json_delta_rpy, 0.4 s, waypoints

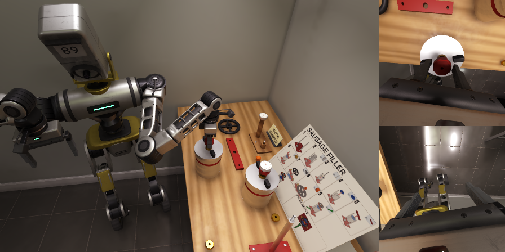R 295 -171 362, 0 0 -100, 0 -100 0, 110. L 278 380 205, 0 1 -100, 92 -40 -1, 53. Base. Camera 864 66 891, -69 26 -67, 37 93 -1

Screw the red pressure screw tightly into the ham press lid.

{"right": {"position": {"x": 0.0, "y": 0.1, "z": 0.0}}, "left": {"position": {"x": 0.0, "y": 0.5, "z": 0.1}, "rotation": {"roll": 0.0, "pitch": -0.3, "yaw": 0.9}, "grip": 0.24}}
